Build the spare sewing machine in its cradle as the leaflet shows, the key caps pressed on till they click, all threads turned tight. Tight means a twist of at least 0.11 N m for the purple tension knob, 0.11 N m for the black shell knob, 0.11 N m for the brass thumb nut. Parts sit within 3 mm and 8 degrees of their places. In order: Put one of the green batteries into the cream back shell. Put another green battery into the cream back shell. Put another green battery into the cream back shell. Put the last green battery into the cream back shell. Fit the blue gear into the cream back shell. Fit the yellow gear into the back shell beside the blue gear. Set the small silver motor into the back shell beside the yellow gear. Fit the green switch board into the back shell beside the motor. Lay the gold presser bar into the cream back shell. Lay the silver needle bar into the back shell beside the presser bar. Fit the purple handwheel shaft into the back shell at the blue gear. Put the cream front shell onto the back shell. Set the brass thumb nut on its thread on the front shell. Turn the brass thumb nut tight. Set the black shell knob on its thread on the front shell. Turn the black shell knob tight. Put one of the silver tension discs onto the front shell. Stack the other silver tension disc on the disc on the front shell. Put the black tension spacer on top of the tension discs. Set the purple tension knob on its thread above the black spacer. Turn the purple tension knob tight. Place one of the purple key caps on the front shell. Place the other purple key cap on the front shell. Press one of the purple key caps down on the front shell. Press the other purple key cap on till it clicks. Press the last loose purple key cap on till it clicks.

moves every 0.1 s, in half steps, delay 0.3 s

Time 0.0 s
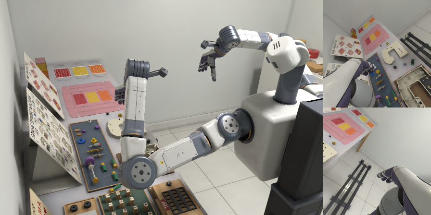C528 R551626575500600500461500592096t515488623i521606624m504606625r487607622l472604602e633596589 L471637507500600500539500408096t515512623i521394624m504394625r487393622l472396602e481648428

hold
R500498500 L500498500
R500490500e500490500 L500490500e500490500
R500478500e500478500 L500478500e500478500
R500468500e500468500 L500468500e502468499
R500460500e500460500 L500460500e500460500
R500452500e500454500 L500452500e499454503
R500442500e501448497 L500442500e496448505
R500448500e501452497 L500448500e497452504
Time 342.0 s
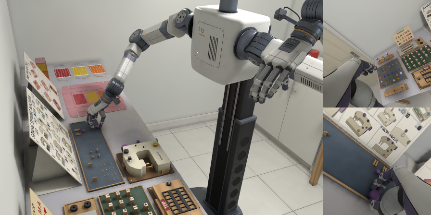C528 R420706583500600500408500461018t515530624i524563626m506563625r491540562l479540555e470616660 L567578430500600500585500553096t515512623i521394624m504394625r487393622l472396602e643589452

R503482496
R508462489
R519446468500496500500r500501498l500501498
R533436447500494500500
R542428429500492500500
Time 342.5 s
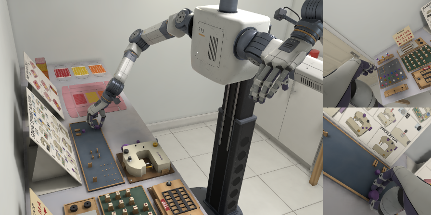C528 R420704583500600500408500461018t515529624i524562625m507562625r490540558l479541553e469615661 L566578430500600500585500553096t515512623i521394624m504394625r487393622l472396602e643589452

R549426421502490499500r500502499
R553432414502486499500
R558444407500482500500e476514454
R561464404500468500500
R563482400500454500500
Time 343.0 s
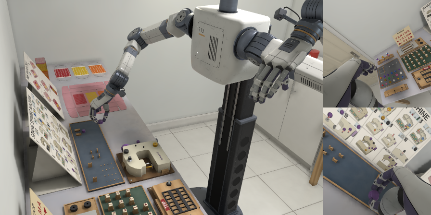C528 R430687568500600500410500456018t515529624i524562625m507562625r490542556l478541551e466615656 L567578430500600500585500553096t515512623i521394624m504394625r487393622l472396602e643589452

R564496397499446498500
R565500395499446498500
R564500397500446500500e477518424
R566500396500446500500e477512420
R562500398500444500500e478506417
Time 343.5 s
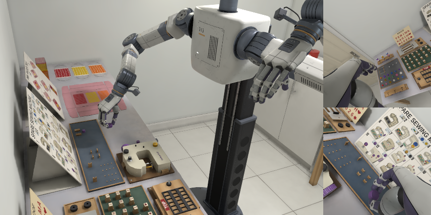C528 R445681543500600500431500428018t515529624i524562625m507562625r490543556l478541551e461620641 L567578430500600500585500553096t515512623i521394624m504394625r487393622l472396602e643589452

R565504399497444499500e482504413
R560516406497452499500
R550526418500464500500
R537530441500476500500
R526528462500484500500
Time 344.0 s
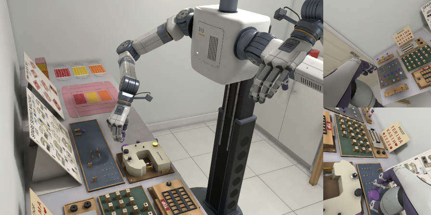C528 R462681517500600500471500404018t515529624i524562625m507562625r490543556l478541551e456623620 L567578430500600500585500553096t515512623i521394624m504394625r487393622l472396602e643589452

R511518483
hold
R500500500
hold
hold
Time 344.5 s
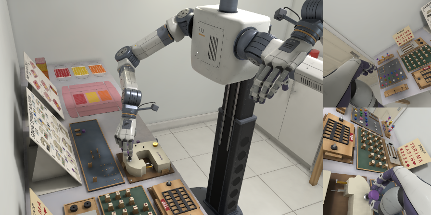C528 R469687506499600501487500401018t515529624i524562625m507562625r490543556l478541551e457625610 L567578430500600500585500553096t515512623i521394624m504394625r487393622l472396602e643589452

R500502500497500499500
R500508500
R500512500497500499500
R500512500
R500512500
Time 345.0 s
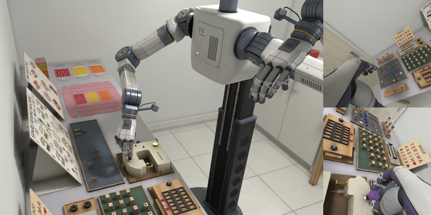C528 R469688506500600499487499401018t515529624i524562625m507562625r490543556l478541551e457626611 L567578430500600500585500553096t515512623i521394624m504394625r487393622l472396602e643589452

R500508500
R500504500
hold
hold
R500502500500508500500
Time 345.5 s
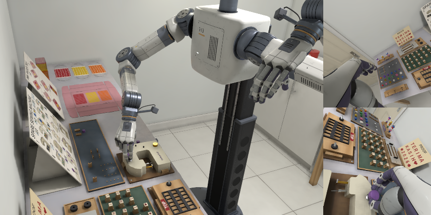C528 R469690506500600498487498401018t515529624i524562625m507562625r490543556l478541551e458627611 L567578430500600500585500553096t515512623i521394624m504394625r487393622l472396602e643589452

R500502500500522500500
R500502500500546500500
R500502500500572500500
R500502500499592498500
R500502500499600498500
R500502500500602500500
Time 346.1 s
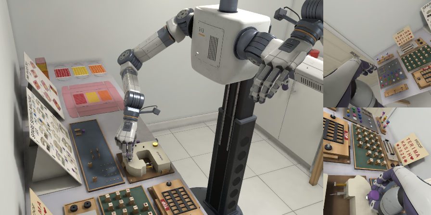C528 R469690506500600498467498406018t515529624i524562625m507562625r490543556l478541551e463633611 L567578430500600500585500553096t515512623i521394624m504394625r487393622l472396602e643589452

R500502500500602500500
R500502500500602500500
R500504500501602497500
R500504500501600497500
R500502500502602499500
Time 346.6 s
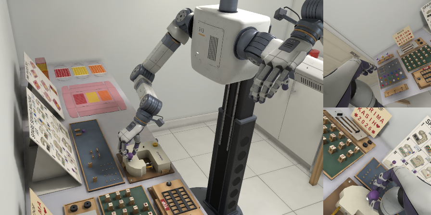C528 R469690506500600498408499462018t515529624i524562625m507562625r490543556l478541551e481648598 L567578430500600500585500553096t515512623i521394624m504394625r487393622l472396602e643589452

R500502500502584499500
R500502500502548499500
Rt503513497i499495499m499493497
hold
hold
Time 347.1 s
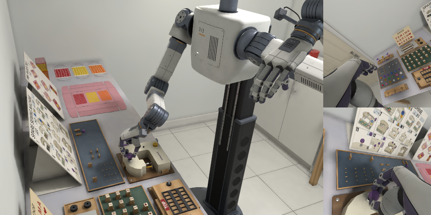C528 R469690506500600498407501537018t514529624i524562625m507562625r490543556l478541551e496650580 L567578430500600500585500553096t515512623i521394624m504394625r487393622l472396602e643589452

Rt502511498i499495499m500495498e487496502
R500502500500498500500t500504499i500498499m500498499
R500502500500494500500t499499500i500501500m500501500e479492507
R500502500500488500500t499497500i500503500m500503500e477492512
R500502500500470500500t500495500i500505500m500505500
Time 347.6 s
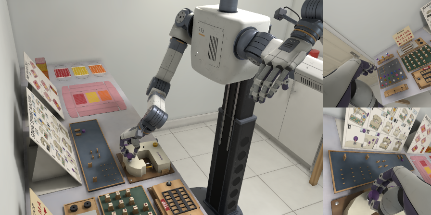C528 R469690506500600498408501540018t516529625i524562626m506562625r490543556l478541551e494649580 L567578430500600500585500553096t515512623i521394624m504394625r487393622l472396602e643589452

R500500500500450500500t500495500i500507500m500507500r500498503l501498502
R500500500501422502500t500498500i500505500m500505500r500498506l500498505e447494568
R500500500499398503500i499502500m500502500r500498506l500499504
R498500501499384503500r500500503l500499503
R498500501500380500500r500500502l500500502
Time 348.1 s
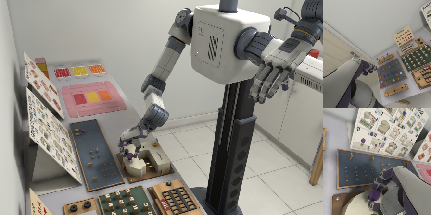C528 R469690506500600499401500515030t515523625i524569625m506569625r490541558l479540552e486648588 L567578430500600500585500553096t515512623i521394624m504394625r487393622l472396602e643589452

R500498500500382500500r500500502
R500498500498382501500l501500502
R502498499498382501500r500500502l501500502
R500500500500386500500r500500502
R497498499500398500500r500500502l500500502e432412499
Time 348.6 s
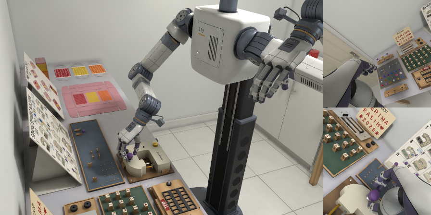C528 R469690506500600499433499426031t515524625i523570625m506570625r490540563l478539557e468639609 L566578430500600500585500553096t515512623i521394624m504394625r487393622l472396602e643589452

R496498500497414499500
R496498500497422499500
R497498499500424500500
R498496496500422500500
R498498496500422500500
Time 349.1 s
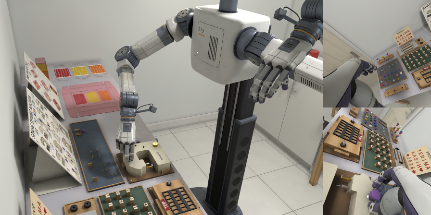C528 R469691506499600499514499401031t515524625i523570625m506570625r490540566l479539560e454620609 L566578430500600500585500553096t515512623i521394624m504394625r487393622l472396602e643589452

R501500497500414500500
R501500497500400500500
R502498499500388500500
R502498499499382503500
R501498497499380503500e538478377
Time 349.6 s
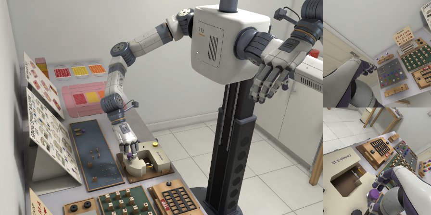C528 R469690506499600499574500433031t515524625i523570625m506570625r490540566l479539560e454618595 L566578430500600500585500553096t515512623i521394624m504394625r487393622l472396602e643589452

R500500500501380502500
R499498498502380504500
R500500500502380504500
R500500500502380504500
R498500501503382505500
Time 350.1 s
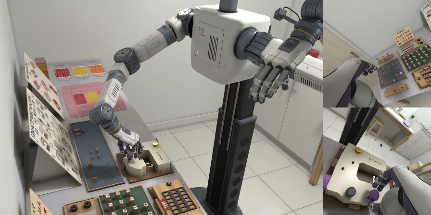C528 R469690506501600497596500527031t515524625i523570625m506570625r490540566l479539560e465614567 L566578430500600500585500553096t515512623i521394624m504394625r487393622l472396602e643589452

R497500499501408506500
R497500499502452504500
R498502501501486502500
hold
hold
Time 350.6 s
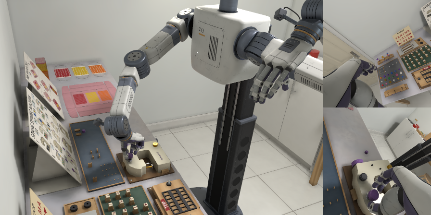C528 R469690506500600498538502592031t515524625i523570625m506570625r490540566l479539560e473611555 L567578430500600500585500553096t515512623i521394624m504394625r487393622l472396602e643589452

R498502501502502499500t500506500i500495500m500496500
R497502499503502501500
R497502499503502501500t500505500i500495500m500496500
R500500500502502499500t500500499i500495500m500496500
R500500500500504500500t500499500i500494500m500496500
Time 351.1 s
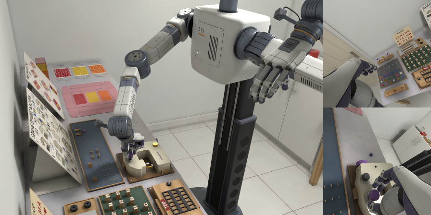C528 R469690506500600499537501593026t515527625i523567626m506567625r490540566l479539560e474611554 L566578430500600500585500553096t515512623i521394624m504394625r487393622l472396602e643589452

R500500500500504500500t500502500i500499500m501500500
R500500500500506500500t501508499i500498499m500499499r500500499l500500499
R499500498500510500500t501512497i499495498m500496498r500500497l501500497
R499500498500522500500t501514496i499493498m500494498
R500500500500538500500r500500497l501501497
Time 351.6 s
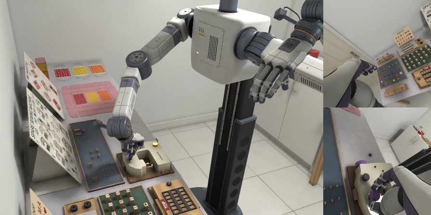C528 R469690506500600500539500592021t515527625i524563626m506564625r490540566l479539560e475611554 L567578430500600500585500553096t515512623i521394624m504394625r487393622l472396602e643589452

R500500500500570500500i499492498m500493498r500500497l501500498
R500500500498600501500r500500497l500500498
R500500500498616501500r500500497l500500498
R498500501499620498500
R498500501499620498500r500501497l500501498e445532616
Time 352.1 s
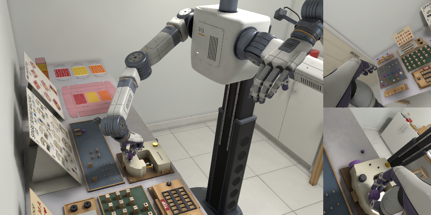C528 R469690506500600500570500572018t515530624i524562626m507564625r490540562l479540556e471614559 L567578430500600500585500553096t515512623i521394624m504394625r487393622l472396602e643589452

R497500499500622500500
R497500499500620500500
R497500499498618501500t502512497r499501498l500501498e475522623
R497500499498612501500
R498502501498606501500
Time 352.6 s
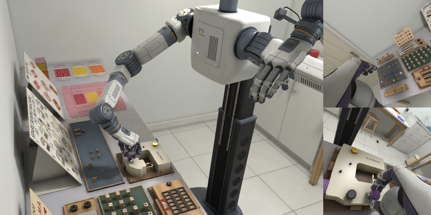C528 R469690506500600501597500477018t515530624i524562626m507564625r491541558l479541553e459622587 L567578430500600500585500553096t515512623i521394624m504394625r487393622l472396602e643589452

R497502499498598501500m499493497r500502499e500514574
R497500499498590501500
R497500499498586501500
R498500501500588500500
R498500501500594500500
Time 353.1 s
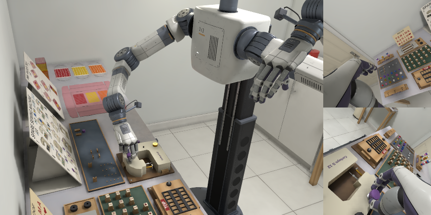C528 R469691506500600500540500409018t516530624i524563626m507564625r490543556l478541551e457625608 L567578430500600500585500553096t515512623i521394624m504394625r487393622l472396602e643589452

R497500499500600500500
R497500499499610503500
R497500499499618503500
R496500497501622502500
R496500497501622502500
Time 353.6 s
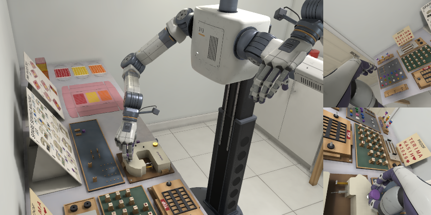C528 R469691506501600500463501407018t516530624i524562626m506564625r490543556l478541551e469640611 L567578430500600500585500553096t515512623i521394624m504394625r487393622l472396602e643589452

R497500499501620502500e580534402
R497500499501620502500
R499500498501620502500e558498389
R500500500503604501500t501515496i499495498m500496499e529480404
R500498500503560501500
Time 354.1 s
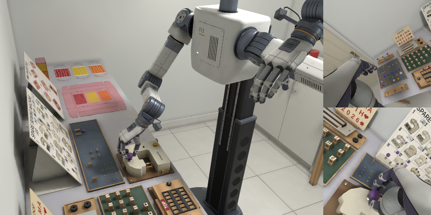C528 R469691506501600499401501484018t516529625i524561626m506563625r490543556l478541551e491652591 L567578430500600500585500553096t515512623i521394624m504394625r487393622l472396602e643589452

hold
Rt502514496m500494498
R500500500500500500500
hold
hold
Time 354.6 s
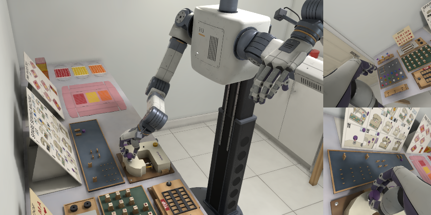C528 R469691506500600500409500541018t515529624i524562625m506564625r490543556l478541551e495649579 L566578430500600500585500553096t515512623i521394624m504394625r487393622l472396602e643589452

Rt502511497m499495498e487496502
R500498500500496500500t501505499i499498499m500498499
R499498498500494500500t500499500i500501500m500501500e480494506
R499500498500488500500t500497500i500503500m500503500e479494511
R500500500500472500500t500495500i500504500m500504500
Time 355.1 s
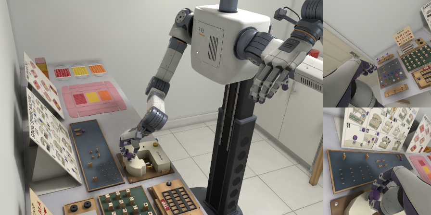C528 R469691506500600500409500541018t515530624i524562625m506564625r490543556l478541551e493649579 L567578430500600500585500553096t515512623i521394624m504394625r487393622l472396602e643589452

R501500502500450500500t500495500i500506500m500505500r500498504l500500502
R500500500500420500500t500497500m500503500l500499503e448494569
R498500501500398500500m500501500r500498507l501498506
R499500503499386498500t501500500r500500504
R501500502499382498500r500500504l500500503
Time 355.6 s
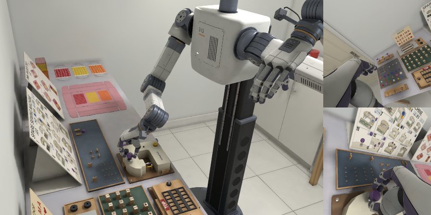C528 R469690506500600500401500516030t514524625i524568625m506569625r490542558l478541552e486648587 L567578430500600500585500553096t515512623i521394624m504394625r487393622l472396602e643589452

R500500500500380500500l500500502
R500498500500380500500r500500502l500500502
R500500500499382498500
R500500500499386498500r500499501e425414525
R497498499499398498500r500499501l500500501
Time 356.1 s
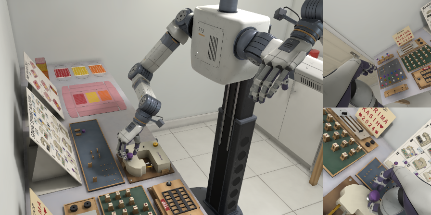C528 R469691506499600501432500427031t515524625i524570625m506570625r490541564l478540558e468639608 L566578430500600500585500553096t515512623i521394624m504394625r487393622l472396602e643589452

R495496498499412498500
R496498497498420496500
R497498499499422498500
R496498497499422498500
R499498498499422498500
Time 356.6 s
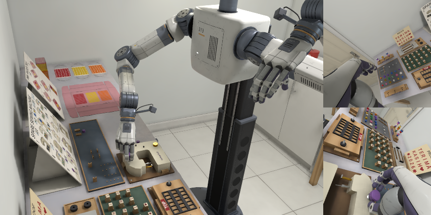C528 R469691506499600501514501401031t515524625i524570625m506570625r490540566l478539560e454620608 L566578430500600500585500553096t515512623i521394624m504394625r487393622l472396602e643589452

R501498497499412498500
R502500499500398500500
R501500497500388500500
R501500497500382500500
R501498497500380500500
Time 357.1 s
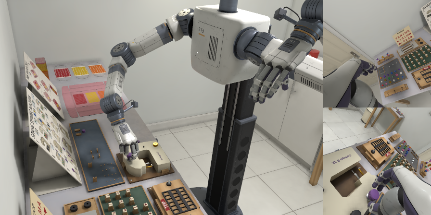C528 R468691506499600500575501434031t515524625i524570625m506570625r490540566l478539560e455618594 L566578430500600500585500553096t515512623i521394624m504394625r487393622l472396602e643589452

R500500500500380500500e550472375
R500500500501380502500
R498498501502380504500
R500498500502380504500
R498500501502380504500
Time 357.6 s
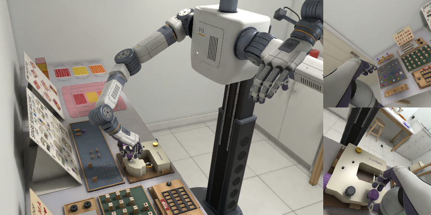C528 R469691506501600499596500528031t515524625i524570625m506570625r490540566l478539560e466614566 L566578430500600500585500553096t515512623i521394624m504394625r487393622l472396602e643589452

R497500499501412502500
R497500499503458501500
hold
hold
hold
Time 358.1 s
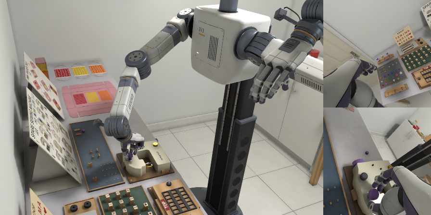C528 R469690506501600499539500592031t515524625i524570625m506570625r490540566l478539560e475611553 L567578430500600500585500553096t515512623i521394624m504394625r487393622l472396602e643589452

R499502503499502503500t500506500i500495500m500495500
R498502505
Rt500505500i499495500m500495500
R498500501500502500500t500505500i499494500m500495500e501510506
R500500500500504500500t500500499m500495500
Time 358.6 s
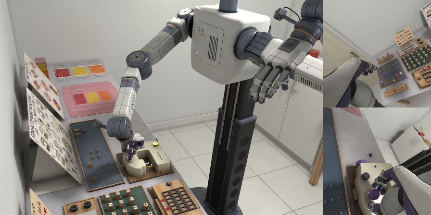C528 R468691506500600500538500593026t515526625i524567626m506567625r490540566l478539560e474611554 L567578430500600500585500553096t515512623i521394624m504394625r487393622l472396602e643589452

Rt500502499i500499499m500498499
R500500500500506500500t501508498i500498499m500497498r500500499l501500499
R499500498500510500500t501513497i499496499m500496498r500500497l501500497
R499500498500522500500t502515496i499494498m500494497
R500500500498538501500r500500497l501500497
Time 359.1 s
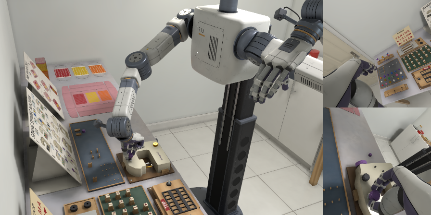C528 R468691507499600500540500592020t515528624i524563625m506564626r490540566l478539560e474613555 L567578430500600500585500553096t515512623i521394624m504394625r487393622l472396602e643589452

R501500502498572501500i499493498m499492497r500500497l500500498
R501500502498600501500l500500498
R500500500499616498500m500493498r500500497l500500498e450520577
R500500500499620498500
R498500501499620498500r500501497l500501498
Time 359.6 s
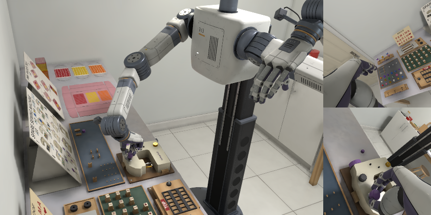C528 R468691507499600500571501571018t515530624i524562625m506563625r490540561l479540555e470615561 L567578430500600500585500553096t515512623i521394624m504394625r487393622l472396602e643589452

R498500501497620499500
R498500501498620501500e467528627
R498500501498618501500t501513497r499501499l500501498
R497500499497612499500
R497500499498604501500e487502588
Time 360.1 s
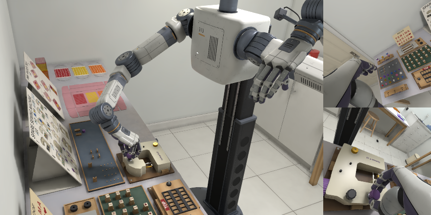C528 R468691507499600500597501476018t516530624i524563626m507564626r490541558l479541553e459623588 L567578430500600500585500553096t515512623i521394624m504394625r487393622l472396602e643589452

R497500499498596501500r500501499
R498500501498588501500
R500500500496584502500
R500502500498586501500
R499500498498592501500
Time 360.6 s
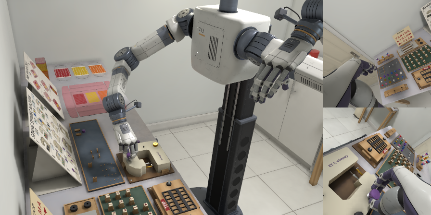C528 R468691507500600501541501409018t516531625i524563626m507564626r490542556l478541551e457624608 L567578430500600500585500553096t515512623i521394624m504394625r487393622l472396602e643589452

R499500498498596501500t499512496r500501500
R497500499498606501500
R497500499498616501500e579574462
R497500499499620503500
R497500499501622502500
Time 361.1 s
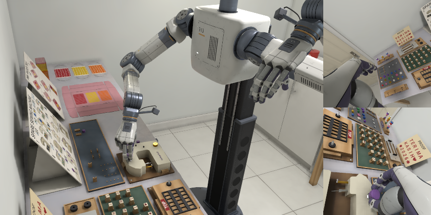C528 R469691507500600500465500406018t516530624i524563626m507564626r490543556l478541551e468639611 L567578430500600500585500553096t515512623i521394624m504394625r487393622l472396602e643589452

R496500500500622500500e582538406
R496500500500620500500
R498500501501620502500e564504393
R501500502501610502500e535484401
R501498502501570502500t502515496i499495498
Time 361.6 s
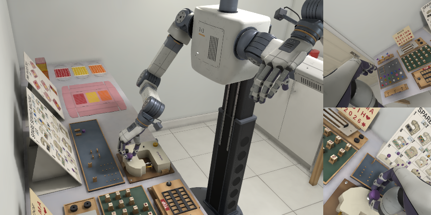C528 R468691506500600499402500482018t515529624i524562625m507563625r490543556l478541551e489651592 L567578430500600500585500553096t515512623i521394624m504394625r487393622l472396602e643589452

hold
R499498503
hold
Rt501513497m499495498
Rt500506499i499497499m500498499e489496501
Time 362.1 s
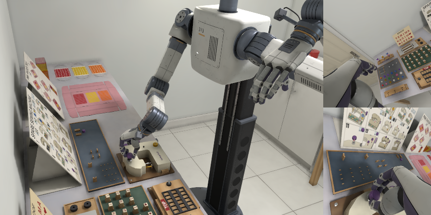C528 R468691506499600499409499542018t515529624i524562625m507563625r490543556l478541551e494649579 L566578430500600500585500553096t515512623i521394624m504394625r487393622l472396602e643589452

Rt499500500i500501500m500501500
R498498501500494500500t500498500i500502500m500502500e481492503
R498500501500490500500t500496500i500504500m500504500e479492507
R498500501500478500500t500495500i500506500m500506500r500499502l500499501e473494518
R500500500500460500500t499496499r500497504l500499503
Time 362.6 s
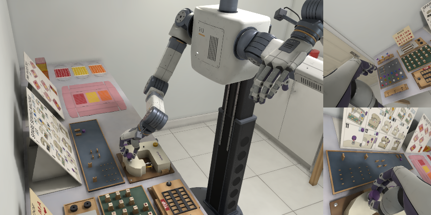C528 R468691506499600500409499542020t516528625i524563625m506564626r490543556l478541551e492648579 L566578430500600500585500553096t515512623i521394624m504394625r487393622l472396602e643589452

R500500500502432499500t500499500r500498506l501497504
R500500500502406499500t500501500r500499503l501499505e437488579
R501500502500388500500r500500502
R501500502500382500500r500500502l500500503
R500500500500380500500
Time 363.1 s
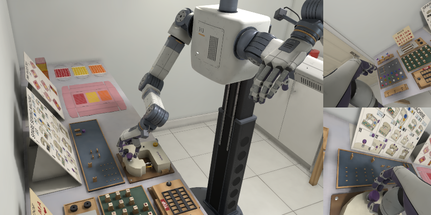C528 R468691506499600500400499507032t515523624i524569625m506570626r490540561l479539554e483647590 L567578430500600500585500553096t515512623i521394624m504394625r487393622l472396602e643589452

R500500500500380500500m500499500r500500502l500500502
R500500500499382498500r500500502
R502498499501384497500r500500502
R499498498501394497500r500500502e432414508
R497498499499408498500
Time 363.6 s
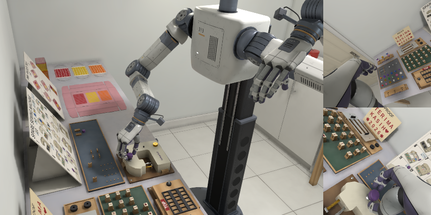C528 R468691507498600501441499419030t515524625i524569625m506570626r490540564l478539559e465635609 L567578430500600500585500553096t515512623i521394624m504394625r487393622l472396602e643589452

R497498499499418498500
R497498499499424498500
R496498497499426498500
R498498496500426500500
R498498496500422500500
